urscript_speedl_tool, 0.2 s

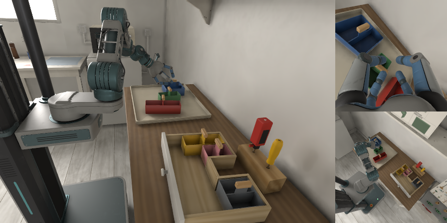R 29 394 1120, 73 64 23, 30 -1 -95, 43, tips 0 -31 157, 30 0 157, 0 31 157, -31 0 158. Base. Camera 562, 2 49 87, 100 -5 0

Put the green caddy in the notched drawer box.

speedl(in_tool([-0.044, 0.003, 0.035, 0.01, 0.00, 0.02]), a=5)
rq_move(165)
set_thumb([0.000, -0.040, -0.001])
set_index([0.037, 0.000, 0.000])
set_middle([0.000, 0.040, -0.002])
set_ring([-0.041, 0.000, 0.000])
set_base([0.000, 0.000, 0.00])
